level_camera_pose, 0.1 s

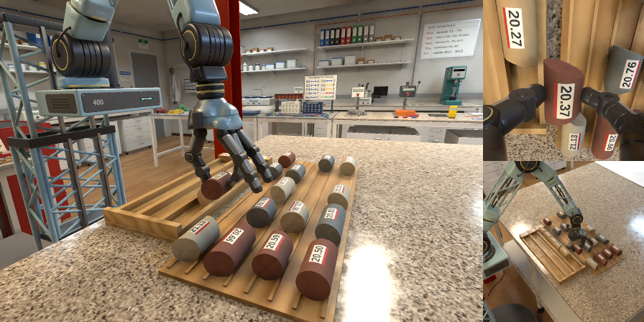R -58 197 572, 4 100 -3, 90 -5 -43, 39, tips 0 -33 175, 30 106 171, 0 29 177, -30 104 172. Base. Camera 301, -1 27 96, 100 3 0
R486549393504600497590495457039t500500500i500500500m500500500r500500500 B500500500

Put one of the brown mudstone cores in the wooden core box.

R473548394504600498590496457024t500526490i500492505m500461483r500496502
